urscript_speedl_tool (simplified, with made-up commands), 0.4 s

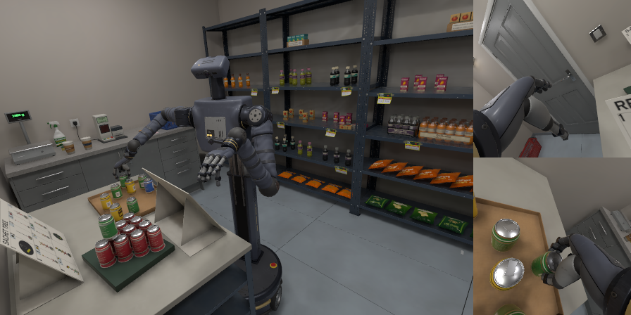R -767 605 1458, 0 100 0, -100 0 -8, 45, tips 15 16 124, 24 77 125, 6 77 125, -10 40 62, -21 40 56. L -125 367 792, -26 82 -51, 37 57 73, 96, tips 15 12 123, 21 -106 124, 4 -106 125, -13 -107 122, -28 -104 102. Base. Camera 694, -3 34 94, 100 9 0

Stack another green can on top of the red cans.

right: speedl(in_tool([0.018, -0.006, -0.229, 0.00, 0.00, 0.00]), a=5)
right: rq_move(174)
right: set_thumb([0.000, 0.000, 0.000])
right: set_index([0.000, 0.000, 0.000])
right: set_middle([0.000, 0.000, 0.000])
right: set_ring([0.000, 0.000, -0.007])
right: set_little([0.000, 0.001, -0.004])
left: speedl(in_tool([0.000, 0.000, 0.000, 0.00, 0.00, 0.00]), a=5)
left: rq_move(0)
left: set_thumb([0.000, 0.000, 0.000])
left: set_index([0.000, 0.000, 0.000])
left: set_middle([0.000, 0.000, 0.000])
left: set_ring([0.000, 0.000, 0.000])
left: set_little([0.000, 0.000, 0.000])
set_base([0.000, 0.000, 0.000])
